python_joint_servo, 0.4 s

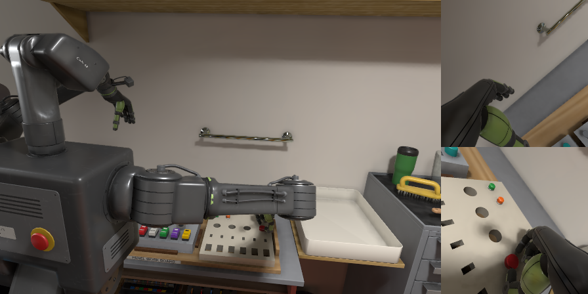R joints 74 61 -100 66 125 -37 -54, 544 -414 49, 0 0 -100, 80 60 0, 17, tips 17 24 106, 17 70 108, 7 43 74, -10 40 66, -21 39 59. L joints 103 36 -69 97 71 -98 56, 528 147 427, 0 0 -100, -100 0 0, 96, tips 15 12 123, 21 -106 124, 4 -106 125, -13 -107 122, -28 -104 102. Torso joints 463. Base. Camera -393 -434 681, 93 20 -31, 22 -98 3
right.servo_j([1.288, 1.073, -1.747, 1.151, 2.189, -0.639, -0.936])
right.gripper.move(0.017)
right.move_thumb(0.017, 0.024, 0.106)
right.move_index(0.017, 0.070, 0.108)
right.move_middle(0.007, 0.043, 0.074)
right.move_ring(-0.010, 0.040, 0.066)
right.move_little(-0.021, 0.039, 0.059)
left.servo_j([1.793, 0.637, -1.199, 1.692, 1.247, -1.714, 0.970])
left.gripper.move(0.096)
left.move_thumb(0.015, 0.012, 0.123)
left.move_index(0.021, -0.106, 0.124)
left.move_middle(0.004, -0.106, 0.125)
left.move_ring(-0.013, -0.107, 0.122)
left.move_little(-0.028, -0.104, 0.102)
torso.move(0.463)
base.move(0.000, 0.000, 0.000)

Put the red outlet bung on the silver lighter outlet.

right.servo_j([1.259, 1.061, -1.733, 1.131, 2.201, -0.628, -0.960])
right.move_middle(0.007, 0.044, 0.073)
right.move_ring(-0.010, 0.041, 0.065)
right.move_little(-0.021, 0.040, 0.059)
